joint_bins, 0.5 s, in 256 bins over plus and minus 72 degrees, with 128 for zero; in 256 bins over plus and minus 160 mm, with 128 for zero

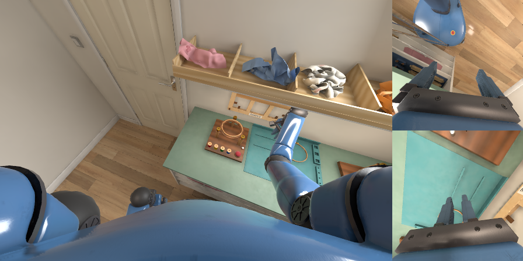R joints 33 32 70 0 -103 45, 536 -513 1010, 0 0 -100, 98 20 0, 22. L joints -3 -46 136 0 -90 3, 161 212 946, 0 0 -100, 0 100 0, 94. Torso joints 822. Base. Camera 100 0 1735, 55 0 -84, 0 -100 0

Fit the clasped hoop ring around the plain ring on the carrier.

139 132 123 128 129 154 60 128 128 128 128 128 128 255 128 128 128 128
